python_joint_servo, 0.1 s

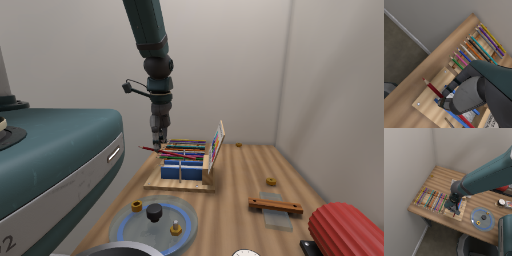R joints -80 36 112 27 -8, 128 433 982, -1 -52 -85, 5 85 -52, 0, tips 15 38 124, 16 57 125, 6 44 70. Torso joints 761. Base. Camera 256 -100 1184, -4 97 -25, 100 5 0
arm.servo_j([-1.391, 0.623, 1.952, 0.466, -0.133])
arm.gripper.move(0.000)
arm.move_thumb(0.015, 0.038, 0.124)
arm.move_index(0.016, 0.057, 0.125)
arm.move_middle(0.006, 0.044, 0.070)
torso.move(0.761)
base.move(0.000, 0.000, 0.000)

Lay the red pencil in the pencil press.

arm.servo_j([-1.390, 0.626, 1.959, 0.469, -0.135])
arm.move_thumb(0.015, 0.040, 0.123)
arm.move_index(0.016, 0.055, 0.124)
